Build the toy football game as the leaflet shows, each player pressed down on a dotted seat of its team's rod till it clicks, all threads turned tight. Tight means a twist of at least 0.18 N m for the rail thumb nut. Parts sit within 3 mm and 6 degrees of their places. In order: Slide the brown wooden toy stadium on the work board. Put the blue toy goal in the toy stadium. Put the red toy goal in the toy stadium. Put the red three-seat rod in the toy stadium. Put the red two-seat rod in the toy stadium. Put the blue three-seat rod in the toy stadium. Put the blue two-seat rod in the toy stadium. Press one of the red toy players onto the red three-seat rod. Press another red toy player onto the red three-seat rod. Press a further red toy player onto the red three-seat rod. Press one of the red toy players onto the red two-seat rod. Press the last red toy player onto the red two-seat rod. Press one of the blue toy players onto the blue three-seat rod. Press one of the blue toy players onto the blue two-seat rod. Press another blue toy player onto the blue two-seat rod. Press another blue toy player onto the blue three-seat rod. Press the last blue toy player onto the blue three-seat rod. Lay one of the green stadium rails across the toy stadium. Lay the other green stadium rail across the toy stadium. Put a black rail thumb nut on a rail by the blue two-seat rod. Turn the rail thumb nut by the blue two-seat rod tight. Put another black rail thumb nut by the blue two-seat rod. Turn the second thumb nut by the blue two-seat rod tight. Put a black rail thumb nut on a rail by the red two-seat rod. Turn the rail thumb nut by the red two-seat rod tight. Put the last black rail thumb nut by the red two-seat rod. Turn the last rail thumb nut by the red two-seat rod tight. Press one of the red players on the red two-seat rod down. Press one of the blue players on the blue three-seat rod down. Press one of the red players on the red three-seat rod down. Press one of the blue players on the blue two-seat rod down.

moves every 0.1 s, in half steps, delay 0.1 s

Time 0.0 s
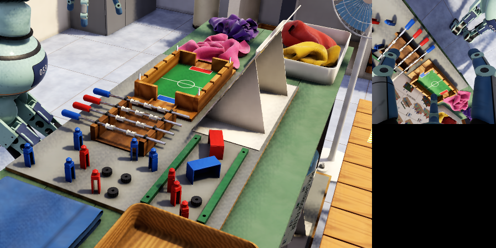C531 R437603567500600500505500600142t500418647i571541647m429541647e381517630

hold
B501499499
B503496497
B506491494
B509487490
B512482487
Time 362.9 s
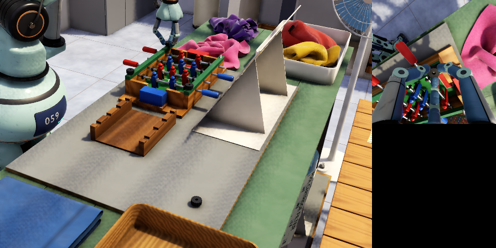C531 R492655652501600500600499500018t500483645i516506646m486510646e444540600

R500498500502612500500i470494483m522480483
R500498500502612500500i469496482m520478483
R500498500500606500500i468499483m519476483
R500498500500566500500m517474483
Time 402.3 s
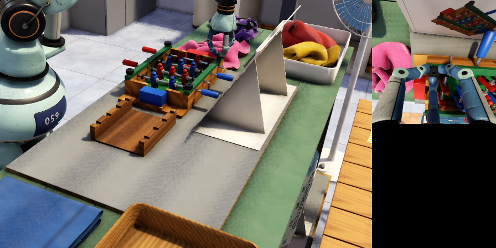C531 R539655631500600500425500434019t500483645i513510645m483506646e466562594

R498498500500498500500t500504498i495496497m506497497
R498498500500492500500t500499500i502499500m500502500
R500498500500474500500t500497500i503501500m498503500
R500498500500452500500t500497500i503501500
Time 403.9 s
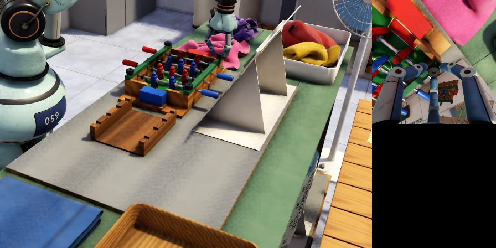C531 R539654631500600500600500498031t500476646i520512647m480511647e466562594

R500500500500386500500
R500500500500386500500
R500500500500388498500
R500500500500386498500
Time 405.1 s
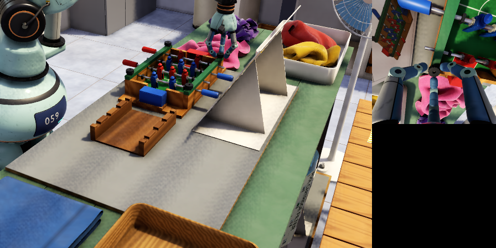C531 R539654631500600500416500554031t500476646i520512647m479511647e466562594

R500500500500434500500
R500500500500476498500
hold
R500500500500500500500
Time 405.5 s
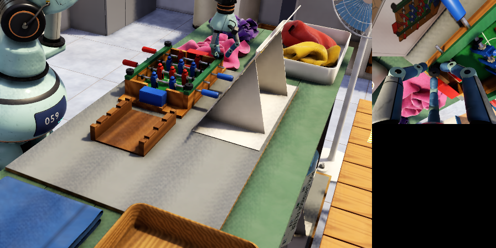C531 R539654631500600500401500517031t500476646i520512647m479511647e466562594

hold
hold
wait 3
R500502500
hold
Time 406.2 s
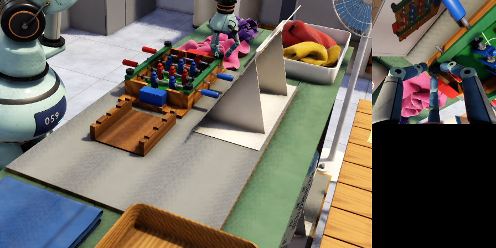C531 R539654631500600500401500517031t500476646i520512647m479511647e466562594

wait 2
Rt500504500i496498500m505497500
R498500498500502500500
R498500498498506500500t500504500i496497500m505497500
R500500500500512500500t500504500i496498500m501500499
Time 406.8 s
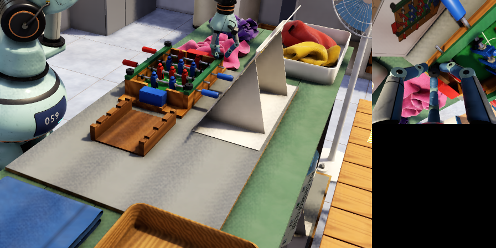C531 R539655631500600500402500518025t500479646i518510647m482510647e466562594

R500502500500528500500t500502499i497498498m506497497
R500500500500552500500t500508496i490494494m512493493
R500500500500580500500t500513494i484491490m519488490
R502500500500600500500t500513494i482492490m519487489
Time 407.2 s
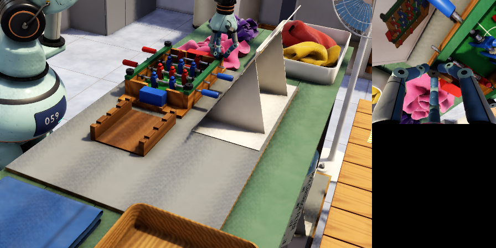C531 R539655631500600500408500539021t500481646i516508646m484510646e466562594

R502498500500610500500t500514493i480492489m519486488
R500498500500612500500t500515492i478491487m521484486
R500498498500612500500t500517491i475490485m523483484
R502498498500614500500t500518490i474490484m524482482
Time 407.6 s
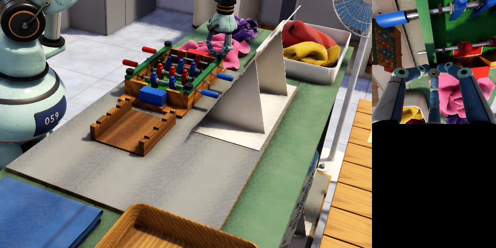C531 R539655631500600499462500593019t500483645i515507645m485510646e466562594

R502498498500614500500
R502498498500614500500m524482483
R502498498500614500500
R500498498500614500500
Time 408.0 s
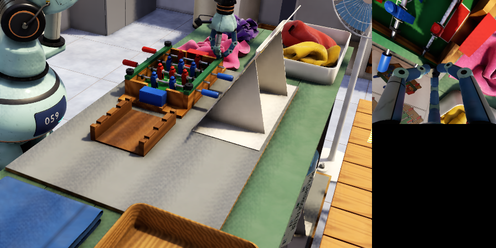C531 R539655631500600500545501589018t500483645i515506645m486510646e466562594

R500498498500614500500i473491484m523481483
R500498498500612500500
R500498498500614500500
R500498496500614500500
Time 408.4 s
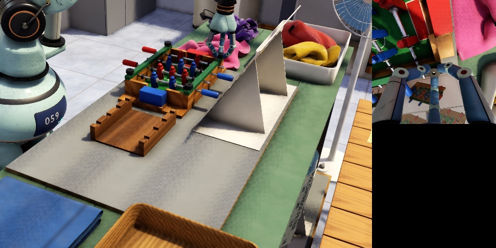C531 R539655631500600500597500526018t500483645i515507645m485510646e466562594

R500498496500614500500i473493484
R500498498500612500500
R500498498500614500500i471495484m521479483
R500498498500612500500
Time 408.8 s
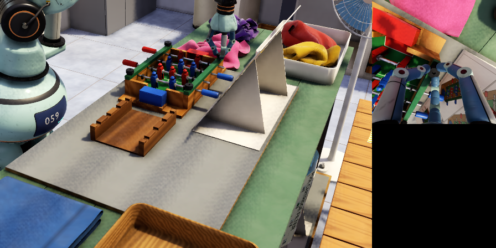C531 R539655631500600500583500444018t500483645i516504645m487511646e466562594

R500498498500616500500i469499484m518476484
R500498498500608500500i468501483m517474483
R500498498500566498500i467503484m515471483
R498498498500526500500t501519490i468504484m513469483
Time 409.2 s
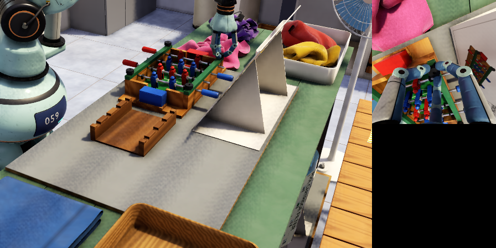C531 R539655631500600500516500401019t500482645i517501645m491515645e466562594

Rt501519490i472504486m513468483
hold
R496498500498504500500t501519489i472505486m512467482
R496498500498528500500t501519489i472506486
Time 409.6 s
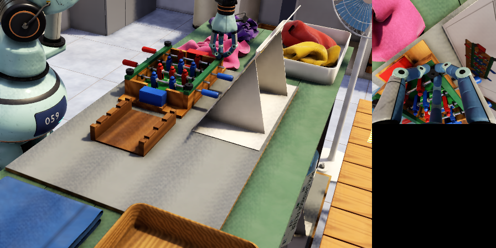C531 R539655631500600500505500400017t500482645i514503644m491515645e466562594

R494498500500548500500t501519489
R494498500500538500500t501519489
Rt501520489i474506487
Rt501520489
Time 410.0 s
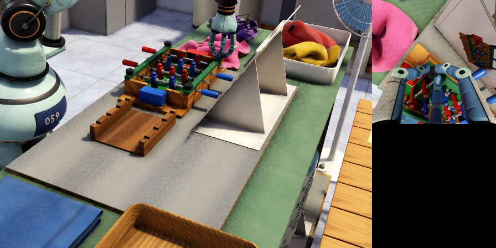C531 R539655630500600499482499402016t500482645i512503644m491515645e466562594

Rt501520489
Rt501515492i480502490m511474487
Rt500505498i494500498m505493497
Rt500499500i501501500m499500500
Rt500497500i502503500m496501500
R496498502t500495500i502504500m494501500
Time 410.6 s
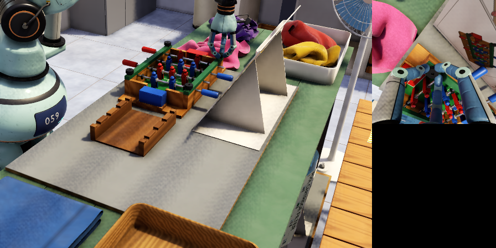C531 R539655631500600499481499402019t500481646i515502644m493517645e466562594

Rt500493500i506508501m489502501
Rt500495501i507509502m487498502
Rt500499501i506510502m491497502
Ri502504501m496496501
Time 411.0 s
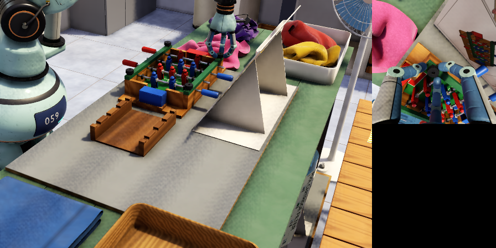C531 R539655631500600499480499402035t500473646i521510646m480516646e466562594

Rt500501500
R500498500
R500488500m500499500
R500476500
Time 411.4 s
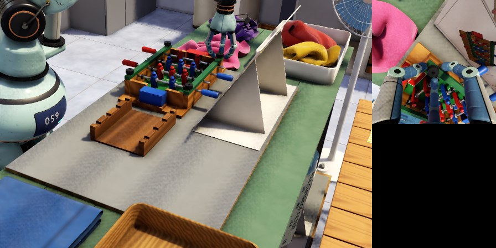C531 R539654631500600499480499402035t500475646i522513646m478514647e466562594

R500470500
R500474500
R500484500
hold
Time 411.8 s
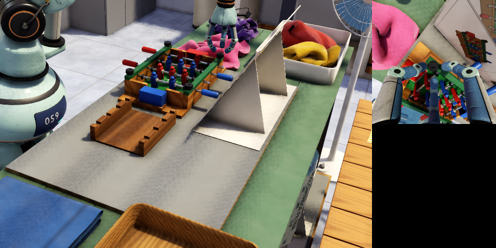C531 R539649631500600499480499402035t500475646i522513646m478513647e464560594

hold
hold
R476490498500478500500t500504500i496498500m504497500
R450480494502452500500
R432484493502426500500t500500501i499500500m501499499
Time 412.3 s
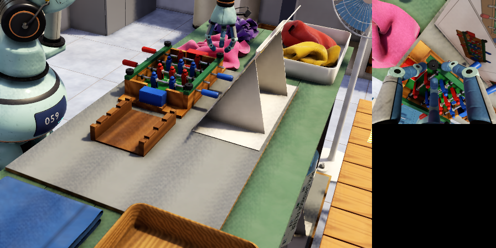C531 R537648631500600499487499401034t500475646i522513646m479513647e463557593

R424500491500410502500t500503499i495497498m506497498
R434522493500416502500t500501500i500499500m501500500
R448540494500432502500t500504499i496497499m505497499
R472546498500462502500t500506498i493496497m507496497
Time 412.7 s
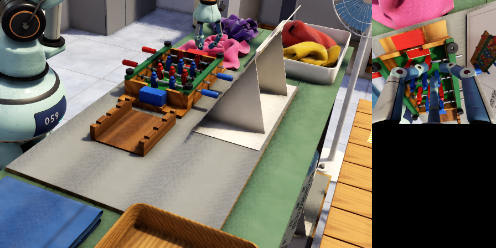C531 R522648629500600500544500410025t500479646i518510646m483510646e455545590

R492540499500488500500t500500501i500500501m498501501
R500524500t500498501
R500508500m495503502
hold
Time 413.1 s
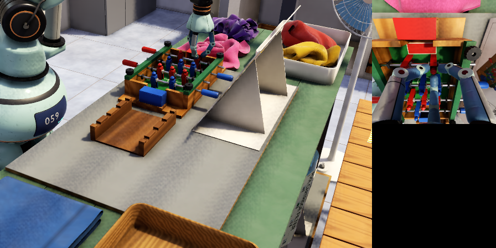C531 R519656629500600500559500419022t500481646i516509646m484509646e456546590

hold
Rt500505500i496498500m504497500
hold
Rt500505500i495497500m504497500
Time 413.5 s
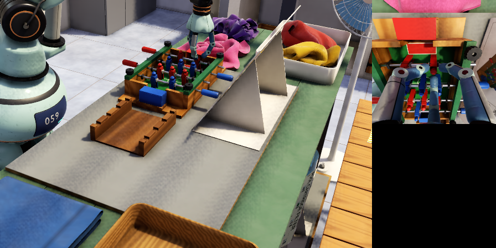C531 R518656629500600500559500419021t500482647i516509647m484509647e456546590

Rt500505500i495497500m505497500
Rt500505500i496497500m505498500
Rt500503499i496498498m505498498
Rt500506496i493496495m508495495
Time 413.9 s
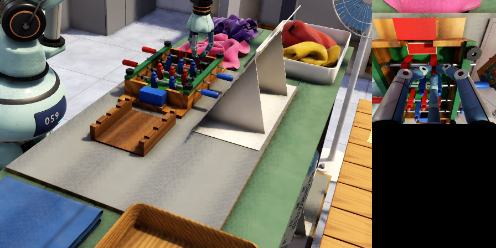C531 R518656629500600500559500419011t500487647i511506647m488507647e456546590

Rt500506496i492495494m509494494
Rt500505497i494496496m506496496
hold
R500500500
R500500502
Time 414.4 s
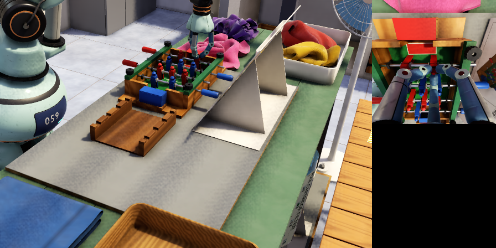C531 R519656629500600500559500419010t500487646i511506646m489506646e456546590

R500500504
R500500506
hold
R500500502
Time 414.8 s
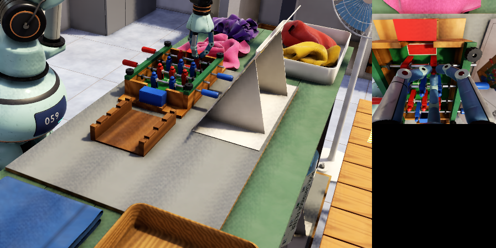C531 R518656629500600500559500419010t500487646i511506646m489506646e456547591

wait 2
Rt500502499i497498499m503498499
Rt500499500i500499500m501500500
Rt500498500i502501500m498501500
Rt500497500i503502500m497502500
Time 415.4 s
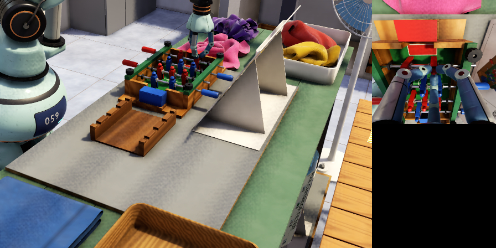C531 R518656630500600500559500419011t500486646i511507646m488507646e456547591

hold
Rm498501500
Rt500499500i502501500
Rt500499500m499501500
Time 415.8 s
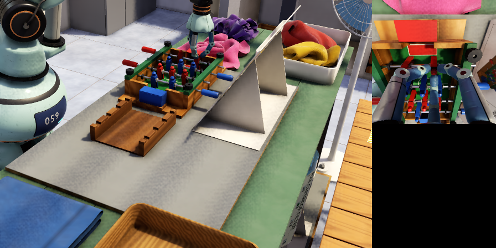C531 R518656630500600500559500419017t500483646i514508646m486508646e456547591

Rt500498500
hold
R500500502m499500500
R502500504
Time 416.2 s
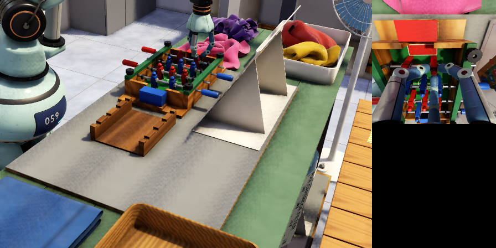C531 R518656630500600500559500419020t500482646i515509646m485509646e456547591

R504500504
R504500504
R502500504
hold
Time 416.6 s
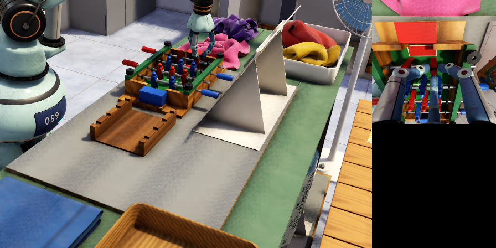C531 R519656631500600500559500419021t500481646i515509646m484509646e456547591

hold
hold
R498500496t500498500i503502500m498501500
R496496494
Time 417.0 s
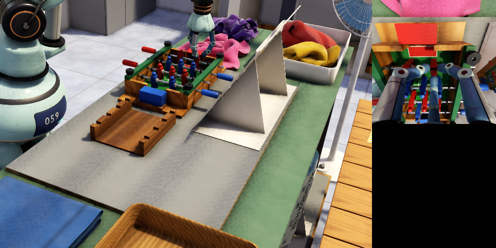C531 R519656631500600500559500419021t500481646i515509646m484509646e456547591

R493474491
R485452485
R459458461
R434482437
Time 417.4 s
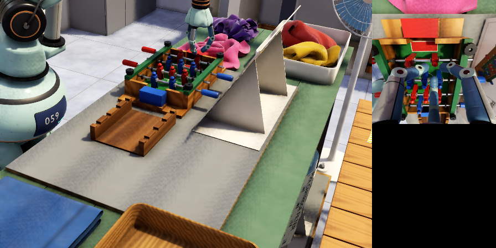C531 R516649628500600500559500419026t500479646i518511646m482510646e453543589

R436508439
R453526455500498502500
R478536476
R492536493
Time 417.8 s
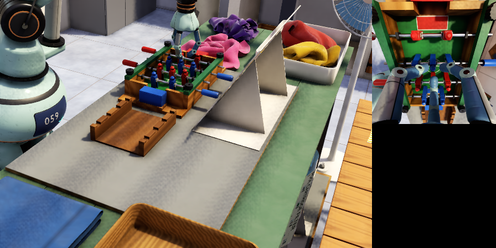C531 R504653616500600500560500420026t500479646i518511646m482510646e446535581

R498522500
hold
R500500500
hold
Rt500505500i496497500m504498500
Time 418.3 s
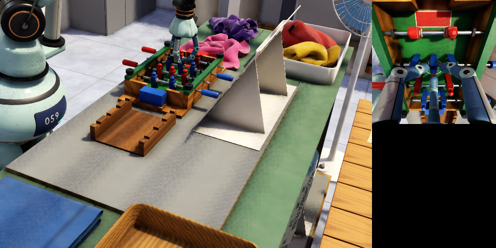C531 R504656616500600500560500420026t500479646i518511646m482510646e448536582

Rt500502500i499499500m501500500
Rt500503499i495497498m505497498
Rt500504500i496498500m504498500
Rt500503501m503498501
